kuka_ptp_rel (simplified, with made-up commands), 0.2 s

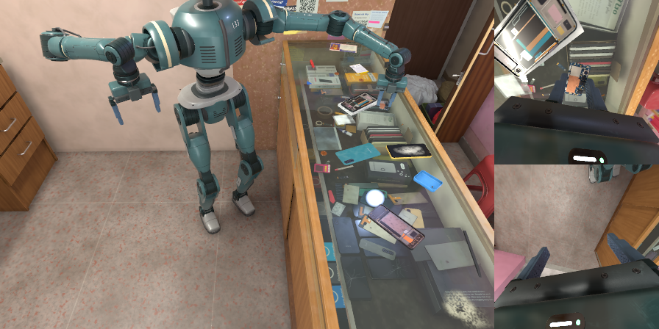R joints 31 106 -10 126 -66 99 -148, 285 -387 261, 0 0 -100, 0 100 0, 110. L joints 80 66 -88 57 90 -82 -55, 482 571 59, -1 1 -100, 72 69 0, 35. Torso joints 461. Base. Camera 1177 -512 882, -60 35 -72, 51 86 -2

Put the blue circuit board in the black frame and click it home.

L: PTP_REL {A1 -1.04, A2 4.54, A3 0.39, A4 5.78, A5 -0.55, A6 1.18, A7 10.51}
L: GRIP(31.0)
